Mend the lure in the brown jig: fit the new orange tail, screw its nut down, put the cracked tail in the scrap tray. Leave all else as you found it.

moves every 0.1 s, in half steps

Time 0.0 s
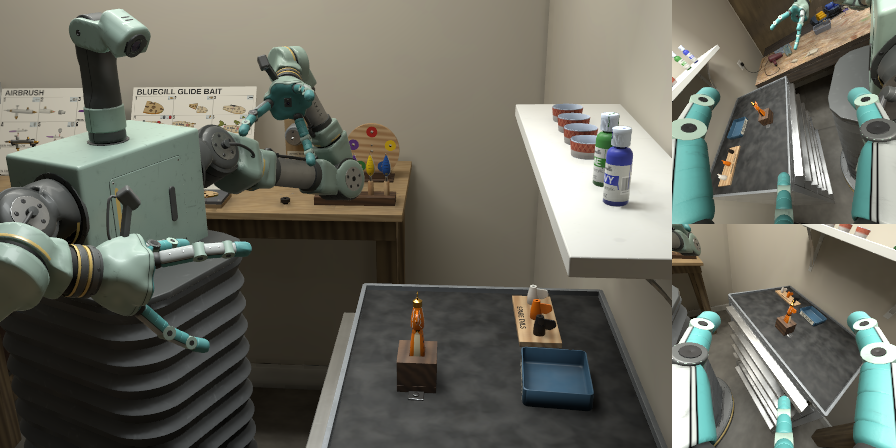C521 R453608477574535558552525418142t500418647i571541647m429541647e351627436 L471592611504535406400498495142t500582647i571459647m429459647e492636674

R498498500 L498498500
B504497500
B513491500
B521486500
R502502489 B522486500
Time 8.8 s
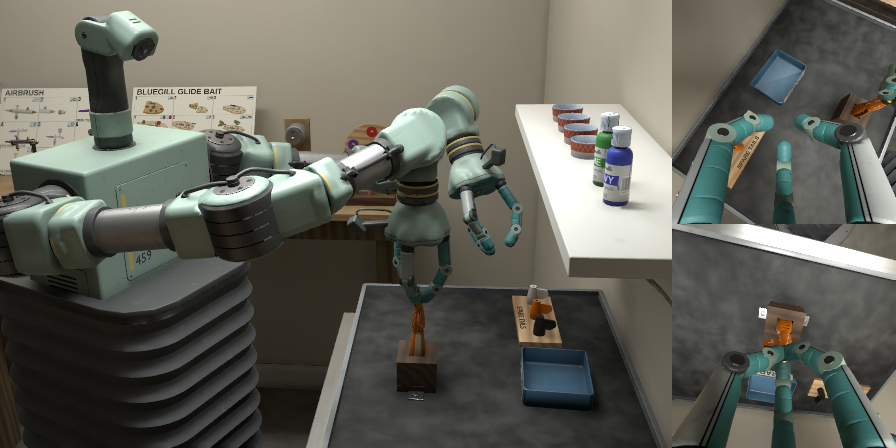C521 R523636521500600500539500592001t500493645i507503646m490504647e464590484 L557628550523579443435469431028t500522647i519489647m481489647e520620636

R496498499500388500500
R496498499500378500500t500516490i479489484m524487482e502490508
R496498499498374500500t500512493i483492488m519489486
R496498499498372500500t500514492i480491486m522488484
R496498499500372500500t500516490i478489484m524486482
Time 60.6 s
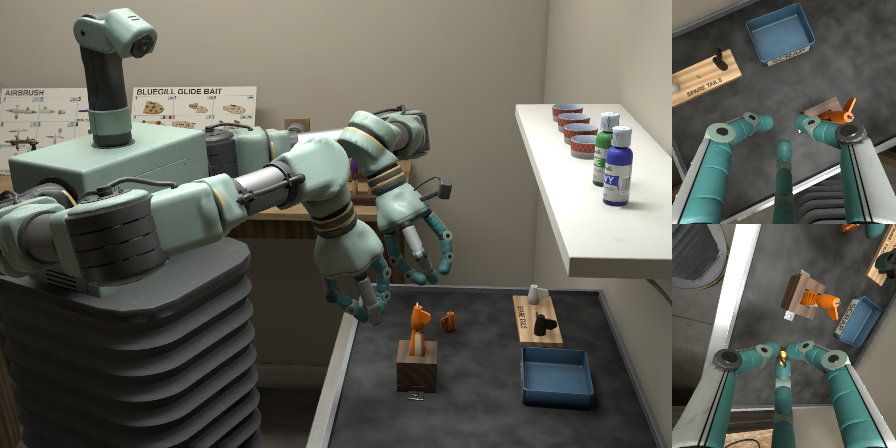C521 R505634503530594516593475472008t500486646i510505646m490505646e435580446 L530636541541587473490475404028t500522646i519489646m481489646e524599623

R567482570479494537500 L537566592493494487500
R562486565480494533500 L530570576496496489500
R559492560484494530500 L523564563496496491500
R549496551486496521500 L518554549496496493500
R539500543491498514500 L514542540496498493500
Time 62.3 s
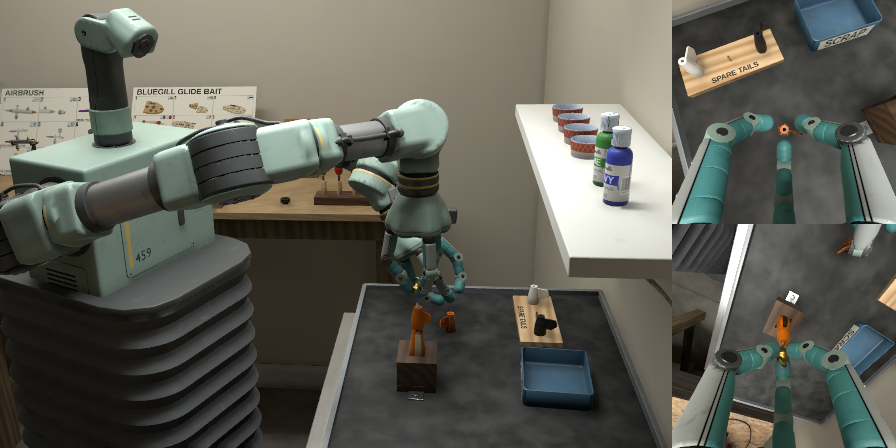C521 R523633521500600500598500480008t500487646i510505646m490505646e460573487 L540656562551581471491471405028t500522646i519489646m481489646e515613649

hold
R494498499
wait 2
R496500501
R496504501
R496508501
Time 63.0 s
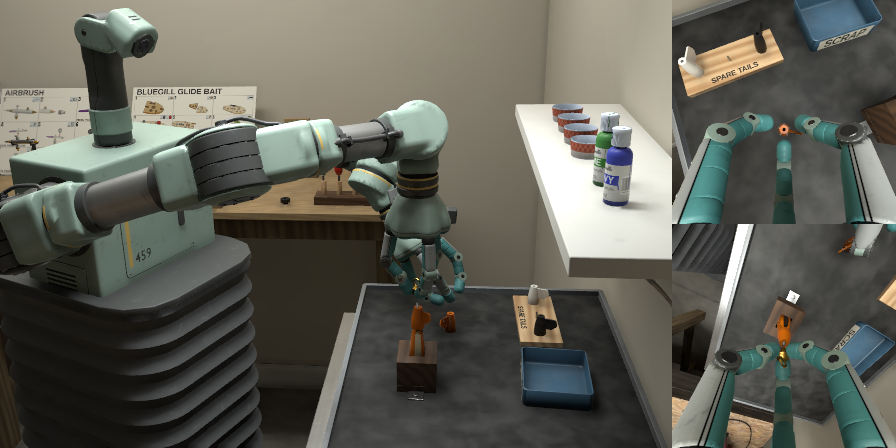C521 R523633521500600500598500480008t500487646i510505646m490505646e460573487 L540656562551581471491471405028t500522646i519489646m481489646e515613649

R496512501
R498512500
R498512498
R496512499
R496512499
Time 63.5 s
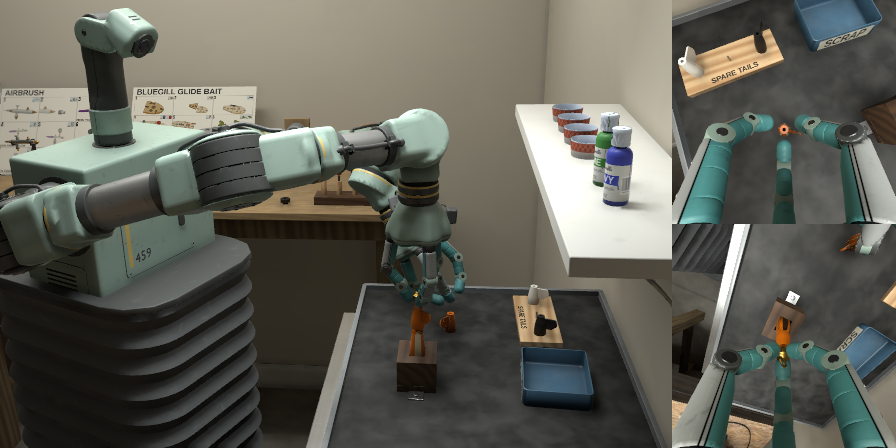C521 R523637521500600500598500480008t500487646i510505646m490505646e461575487 L540656562551581471491471405028t500522646i519489646m481489646e515613649

R496510499
R496508499
R496506501
hold
R496498499
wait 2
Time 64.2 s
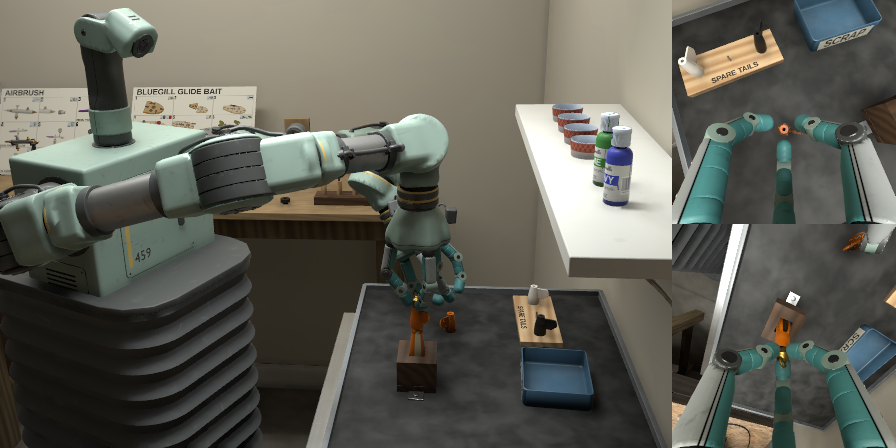C521 R523638521500600500598500480008t500487646i510505646m490505646e461576486 L540656562551581471491471405028t500522646i519489646m481489646e515613649

hold
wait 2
R496498501500522500500
R496498501500548500500
R496498501500584500500
R496498499500608500500
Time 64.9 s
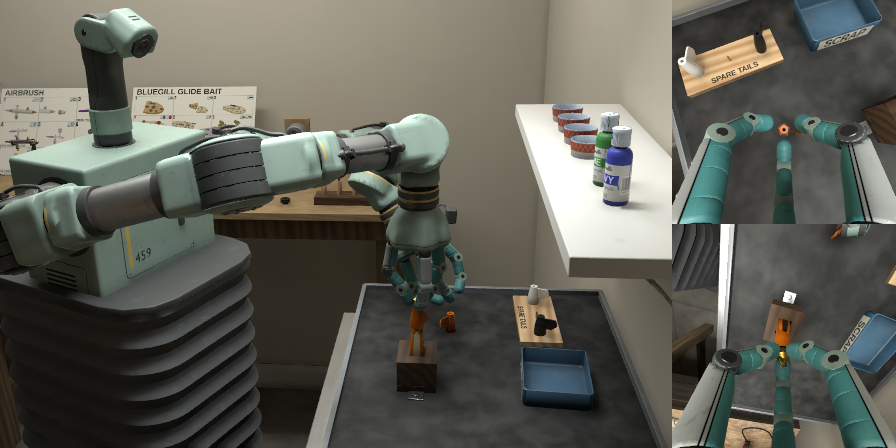C521 R523638521500600500593500463008t500487646i510505646m490505646e461576486 L540656562551581471491471405028t500522646i519489646m481489646e515613649

R496498499500624500500i493492495m508494495
R496498499500630500500
R496498499500630500500
R496498499500630500500
R496498499500630498500
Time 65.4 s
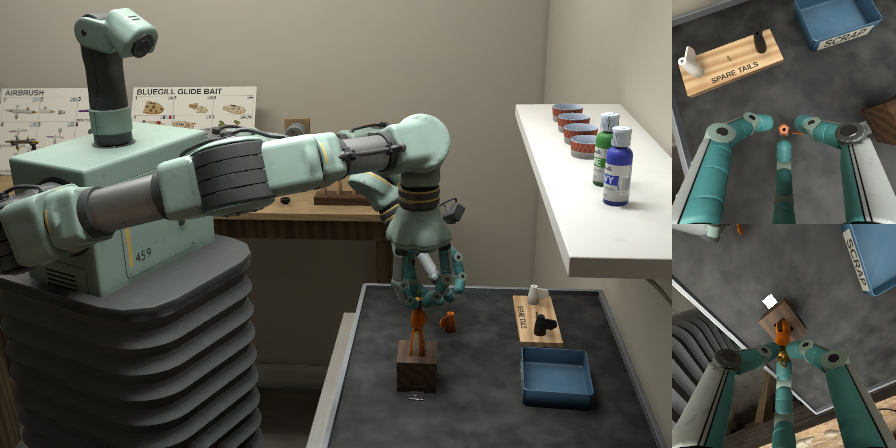C521 R523638521499600500516500401008t500487646i511505646m491506646e462577486 L540656562551581471491471405028t500522646i519489646m481489646e515613649

R496498499500632498500i491493495m506492496
R496498499500630498500e506516501
R496498499500630500500
R496498499500630500500
R498498500500632500500
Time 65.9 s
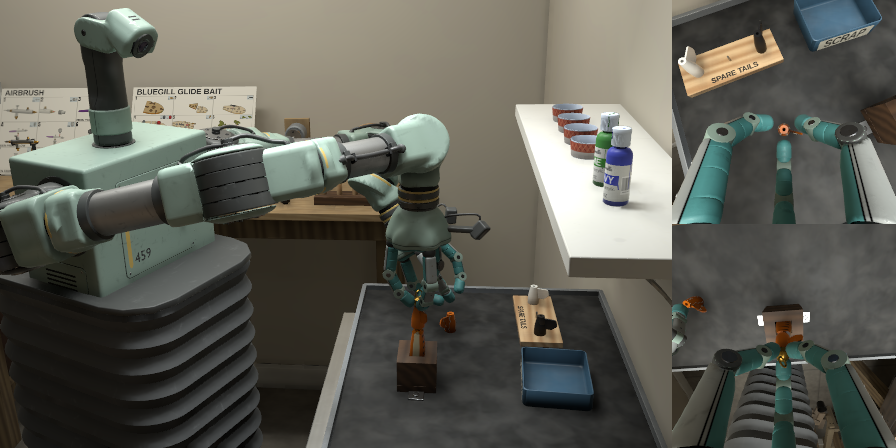C521 R523638521500600500426499432008t500487646i511505646m490505646e462579486 L540656562551581471491471405028t500522646i519489646m481489646e515613649

R496498501500632500500
R496498501500630500500
R496498499500630498500
R498498498500630498500e506520501
R498498498500630498500
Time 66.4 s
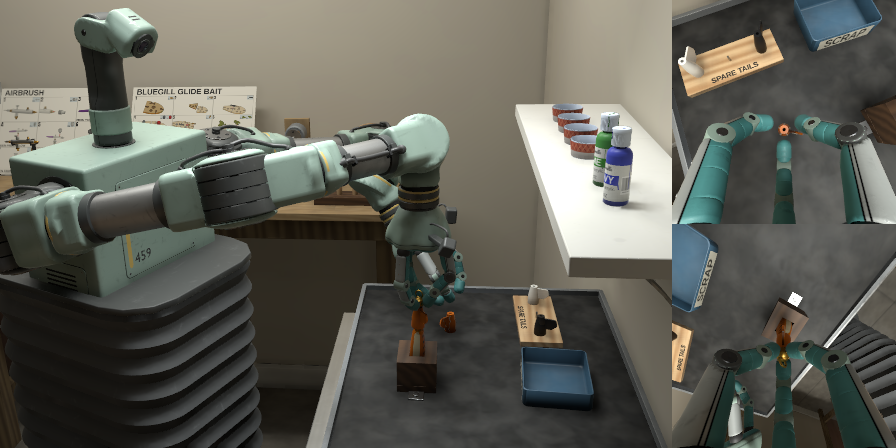C521 R523638521500600500403500525008t500487646i511505646m490505646e462581485 L540656562551581471491471405028t500522646i519489646m481489646e515613649

R496498499500630500500
R496498499500632500500
R496498499500632500500
R496498501500630500500
R496498499500630500500i491494494m507491495
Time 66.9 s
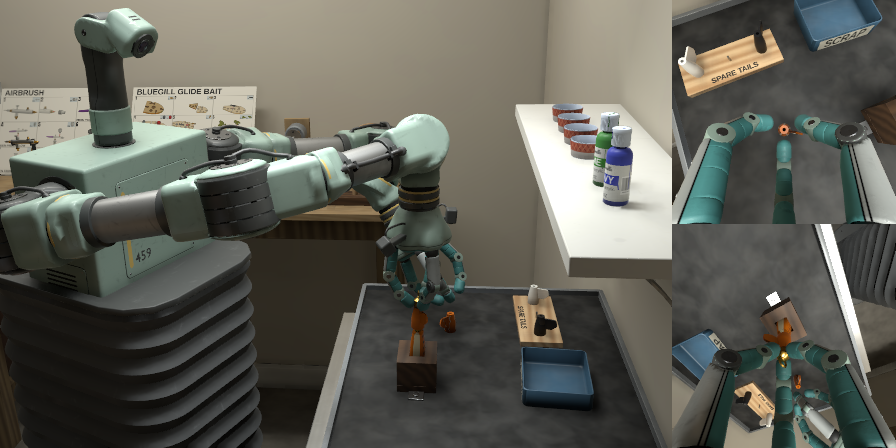C521 R523638521500600500468500595008t500487646i511505646m490505646e463584484 L540656562551581471491471405028t500522646i519489646m481489646e515613649

R496498499500630500500
R496498499500632498500
R496498499500630498500e507524503
R496498501500630500500
R496498499500630500500
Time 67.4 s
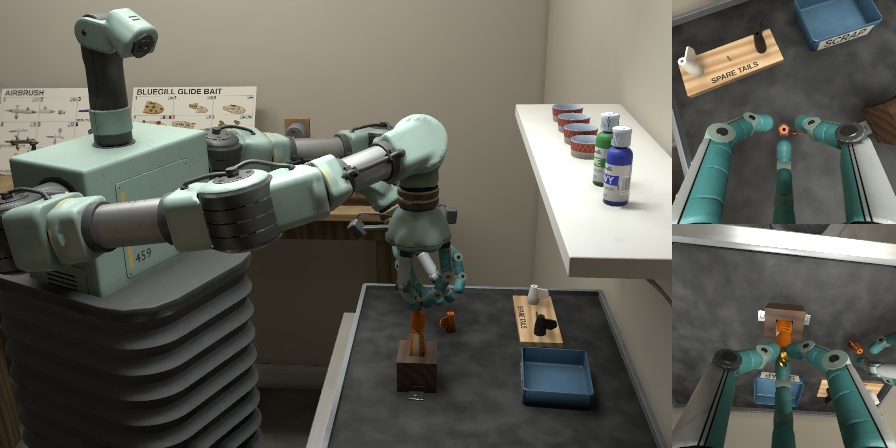C521 R523638521500600500554500584008t500487646i510505646m490505646e463588484 L540656562551581471491471405028t500522646i519489646m481489646e515613649

R496498501500624500500
R496498499500586500500
R496498501500544500500
hold
hold
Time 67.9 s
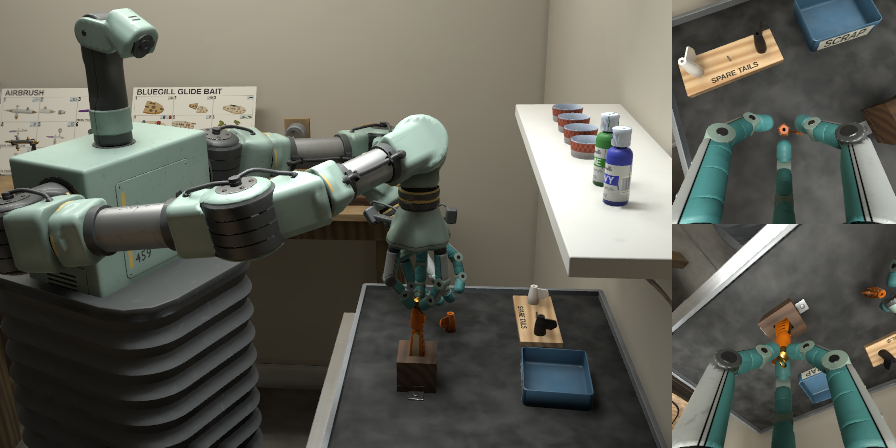C521 R523638521500600500595500532008t500487646i510505646m490505646e464590484 L540656562551581471491471405028t500522646i519489646m481489646e515613649

hold
R493498497500496500500t500508496i494495497m505494497
R493498497500486500500t500503499i498498499m502498499
R493498497500450500500t500499500i501500500m499500500
R496498499500410500500t500498500i502501500m498501500
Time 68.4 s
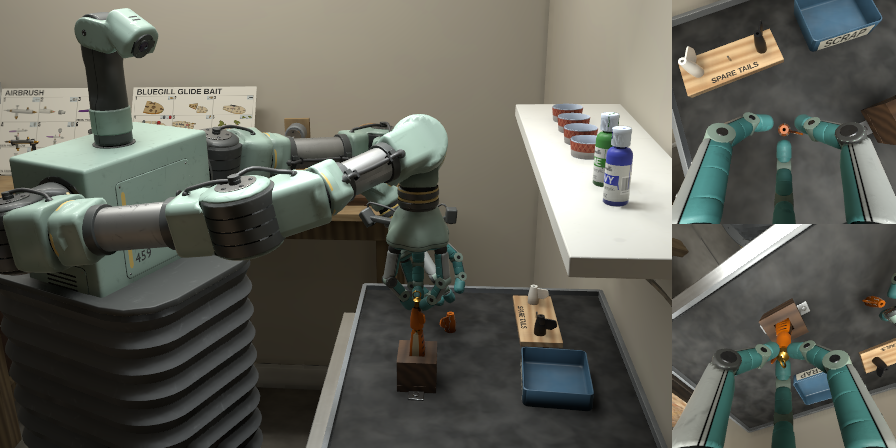C521 R523638521500600500588500547011t500485646i511507646m488505647e464589484 L540656562551581471491471405028t500522646i519489646m481489646e515613649

R496498499502380500500t500497500i503501500m497501500
R496498499502368500500
R496496499502366500500m499501500
R496496499500366500500i502501500m498502500
R496496499500368500500i502502500m498503500
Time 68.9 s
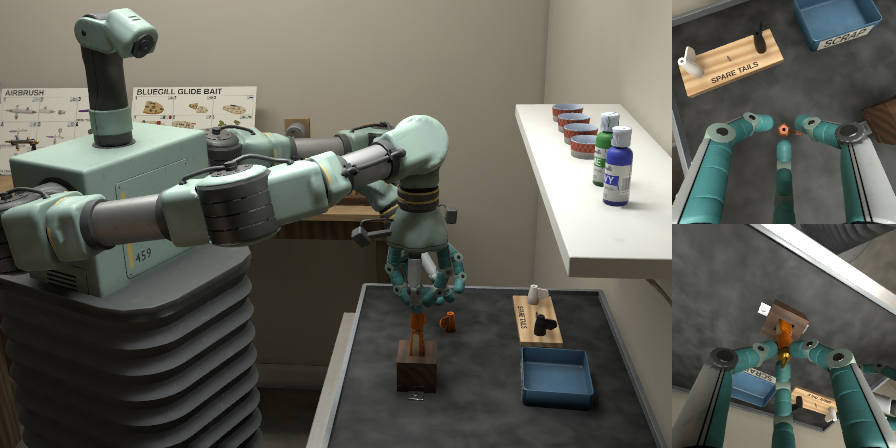C521 R523638521500600500509500600017t500483646i514508646m486507647e463585484 L540656562551581471491471405028t500522646i519489646m481489646e515613649

R496498499500368498500t500499500
R496498499500368498500e501496504
R496498499500366500500
R496496499500366500500
R496496499500368500500i501500500
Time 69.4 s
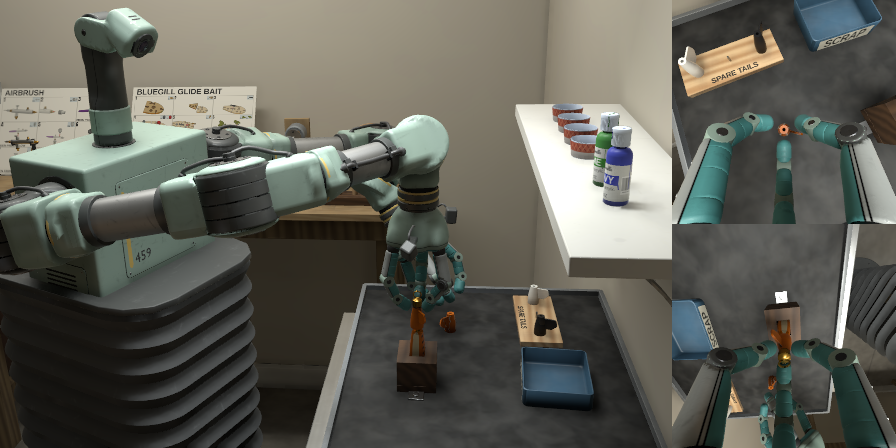C521 R523638521499600500427500568020t500482646i515509646m484509647e462583484 L540656562551581471491471405028t500522646i519489646m481489646e515613649

R496496501500368500500
R496498499500368500500
R496498501500366500500
R496496499500366500500
R496496499500366500500
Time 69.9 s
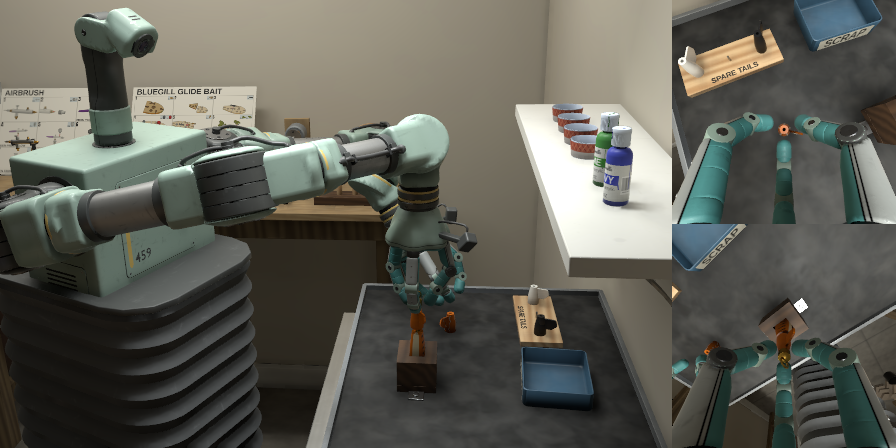C521 R523638521499600500406499465021t500482646i516509646m484509647e462579485 L540656562551581471491471405028t500522646i519489646m481489646e515613649

R496496499500368500500
R496496499502368500500
R496496501500368500500
R496498501500366500500
R496498501500366500500
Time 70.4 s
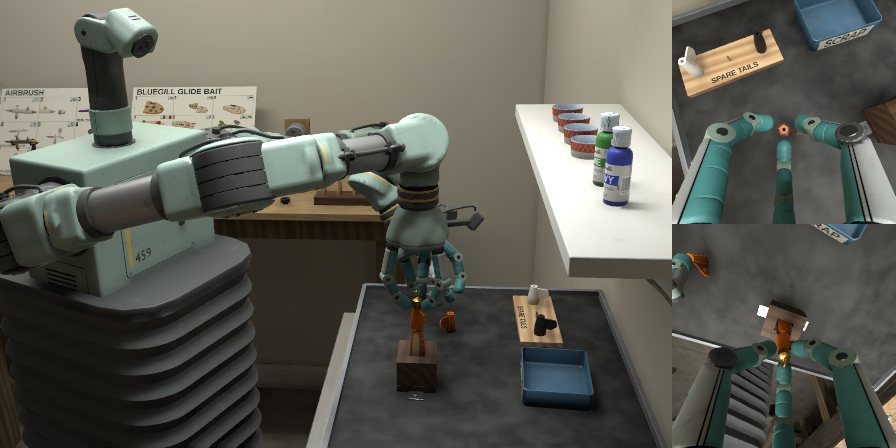C521 R523638521500600499470499405021t500482646i516509646m484509647e461577486 L540656562551581471491471405028t500522646i519489646m481489646e515613649

R496498499500366500500e503506504
R496496499502368500500
R495496497500368500500
R496498499500368500500
R496498499500366500500
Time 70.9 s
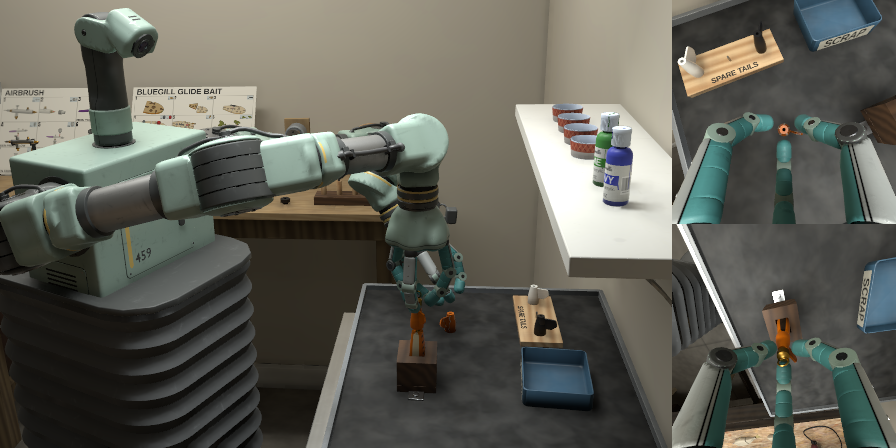C521 R523638521500600500572500431021t500482646i516509646m484509647e461576486 L540656562551581471491471405028t500522646i519489646m481489646e515613649

R496498501500374500500t500503500i497499500m504498500
R496496499500414500500t500504500i496498500
R496496499500468500500m504497500
R496498499500540500500t500504500i496498500m505497500
R496498499500594500500t500504500i496498500m505497500
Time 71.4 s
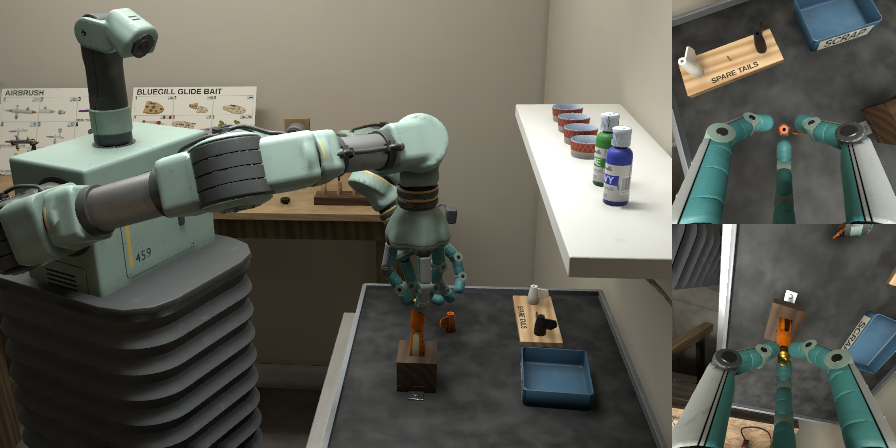C521 R523638521500600500594500465012t500486646i512507646m488507647e461576486 L540656562551581471491471405028t500522646i519489646m481489646e515613649

R496498501500626500500t500500501i496498500m501500499
R496498499500634500500t500502499i497498499m503497498
R496498499500636500500t500506497i493496496m508494495
R496498499500636500500t500510495i489494493m512491493
R496498499500638498500t500510495i489494493m512491493e506516501
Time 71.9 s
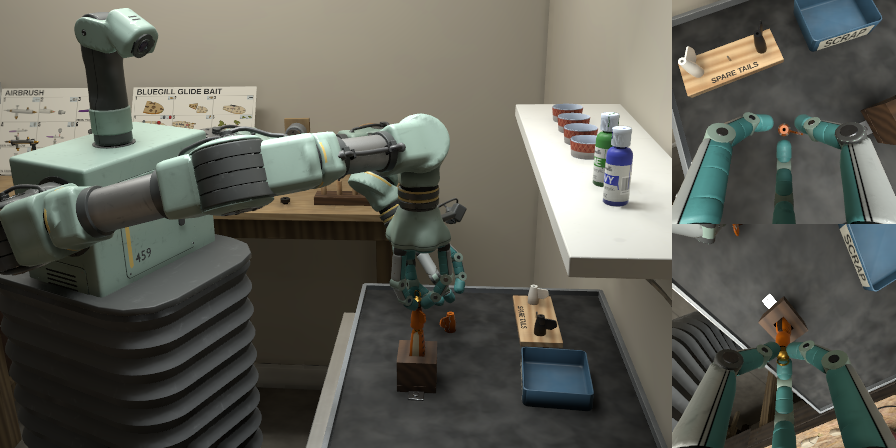C521 R523638521499600500522500402009t500486647i511506646m491506646e461576486 L540656562551581471491471405028t500522646i519489646m481489646e515613649

R496496499500638498500m511492493
R496496499500638498500t500510495m510492493
R496496499500636500500
R496496501500636500500i491494494
R496496501500636500500
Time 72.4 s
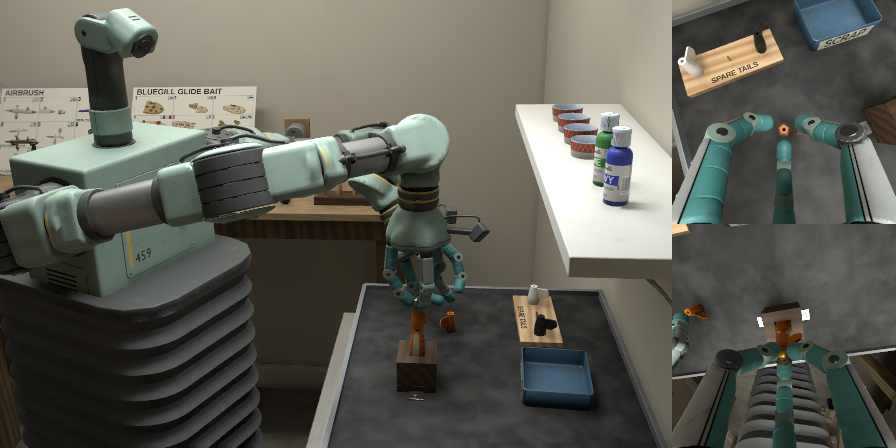C521 R523638521499600500420500440008t500487647i510506646m491506646e462579485 L540656562551581471491471405028t500522646i519489646m481489646e515613649

R496496499500638498500
R496496499500638500500
R496496499500638500500m509491494e506522501
R496498499500636500500
R496498499500636500500
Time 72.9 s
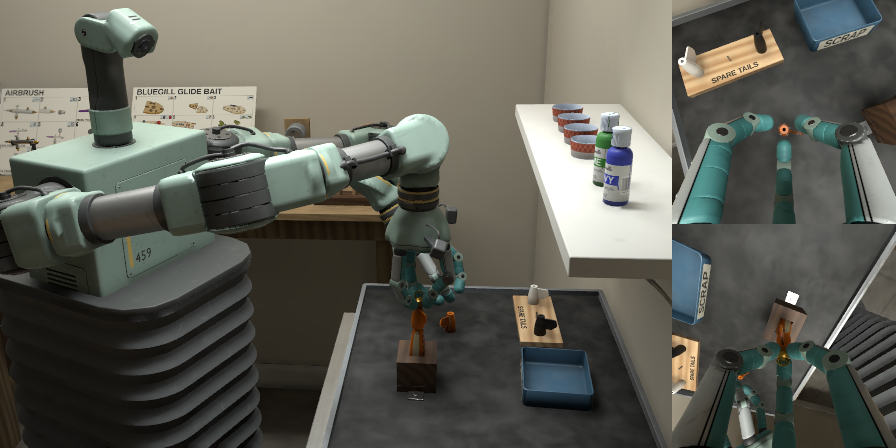C521 R523638521500600500404500529008t500487647i510506646m491506646e462582484 L540656562551581471491471405028t500522646i519489646m481489646e515613649

R496498499500636500500
R496498499500638500500
R496496501500638500500
R496496499500636500500
R496498499500636500500
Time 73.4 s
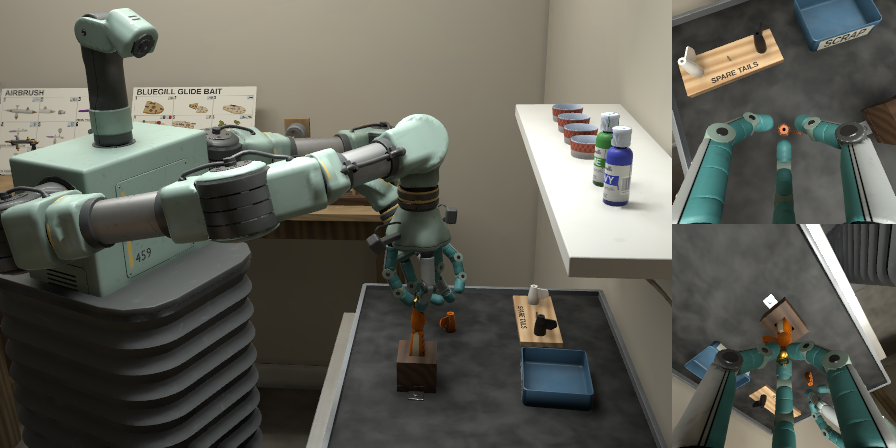C521 R523638521500600500486500599008t500487647i510506646m491506646e463584484 L540656562551581471491471405028t500522646i519489646m481489646e515613649

R494498499500636500500
R494498499500638500500
R496496501500638500500
R496498501500638500500m508490494
R496498501500636500500e508526509
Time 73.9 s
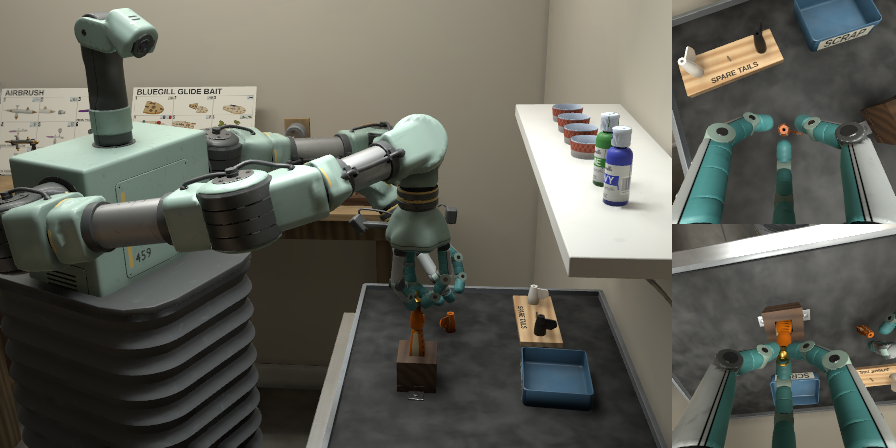C521 R523638521500600500579500562008t500487647i510506646m490505646e463587483 L540656562551581471491471405028t500522646i519489646m481489646e515613649

R496498499500628500500
R496498499500590500500
R496496499500546500500t500511494i492494495m509492494
hold
hold
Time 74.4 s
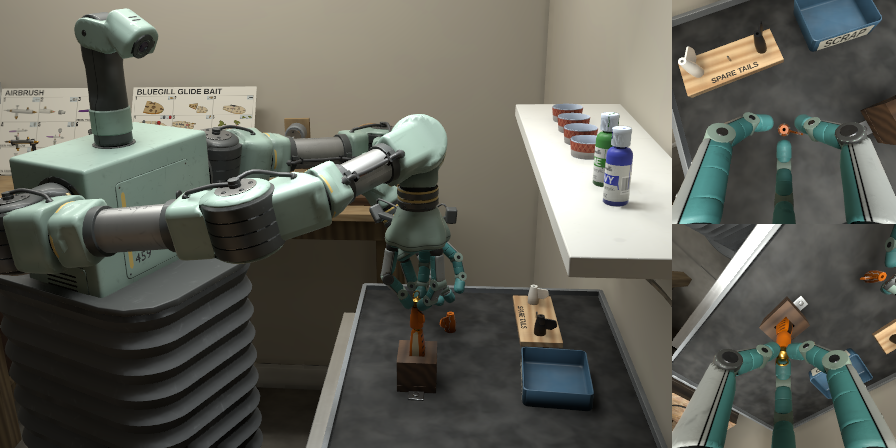C521 R523638521500600500599500516008t500487646i510506646m490505646e464590484 L540656562551581471491471405028t500522646i519489646m481489646e515613649

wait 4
R494496501
hold
Ri493493495
R496496499
hold
Rt500508496i494495497m507494496
R496496499500498500500t500503499i498498499m502498499
R496496499500488500500t500499500i501500500m499500500
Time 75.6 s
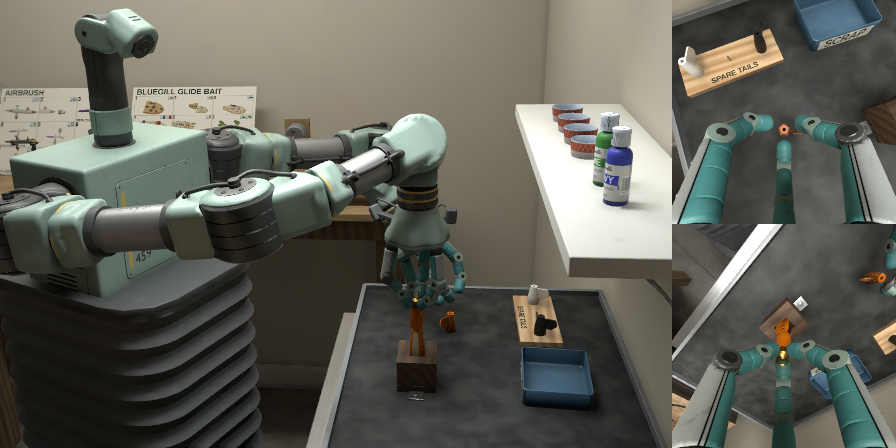C521 R523638521500600500599500517009t500486646i511506646m490505646e464590484 L540656562551581471491471405028t500522646i519489646m481489646e515613649

R496496499500448500500t500498500i502501500m498501500
R496498501500406500500t500497500i503502500m497501500
R496498499500374500500t500497500m497501500
R496498499500366500500m498501500
R496496499500364500500i502501500m497502500
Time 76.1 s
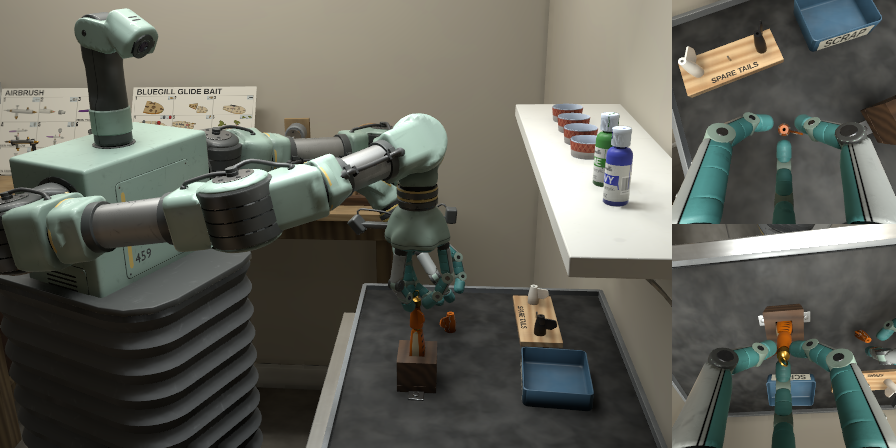C521 R523638521500600500567500574017t500482647i514508646m486507647e463587484 L540656562551581471491471405028t500522646i519489646m481489646e515613649

R496496499502364500500m498502500
R496498499502362500500i502501500m498502500
R496498499500362500500
R496498499500364500500
R496498501500364500500
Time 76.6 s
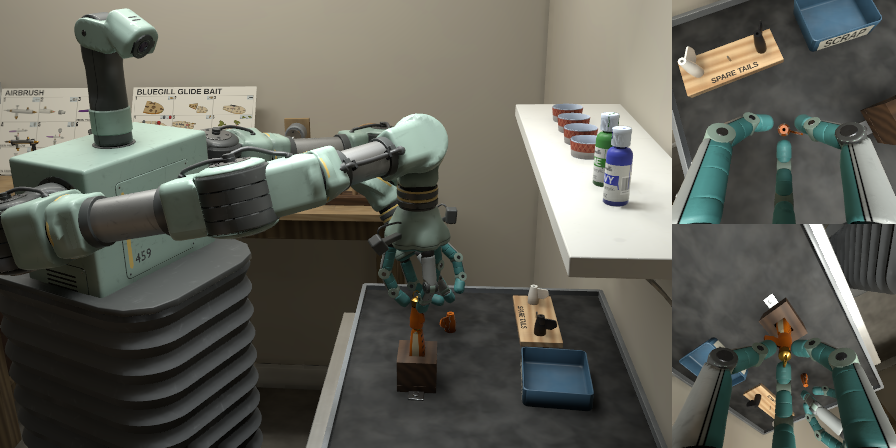C521 R523638521500600500461500592021t500482647i516509646m484509647e462583484 L540656562551581471491471405028t500522646i519489646m481489646e515613649

R496496501500364500500e502496508
R496498501500362500500
R496498499500362500500
R496498499500364500500
R496496499500364500500
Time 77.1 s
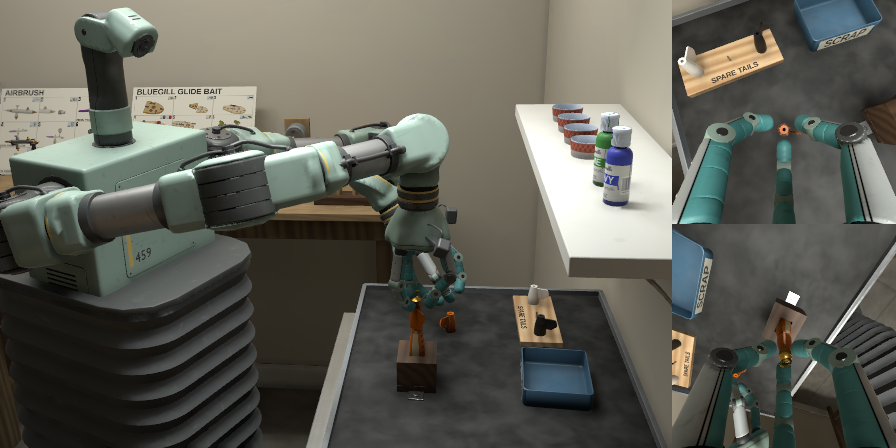C521 R523638521499600500403499523021t500482647i516509646m484509647e462581485 L540656562551581471491471405028t500522646i519489646m481489646e515613649

R496496499500364500500
R496498499502362500500
R496498499502362500500
R496498499502362500500
R496496499500364500500
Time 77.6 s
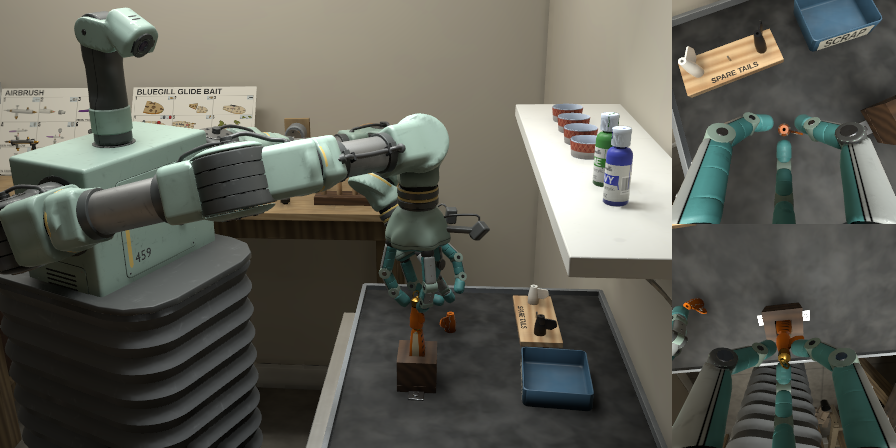C521 R523638521499600500439500421021t500482647i516509646m484509647e462578485 L540656562551581471491471405028t500522646i519489646m481489646e515613649

R496498501500364500500
R496496501500364498500
R496498501500364500500
R496496499500364500500
R496498499500362500500
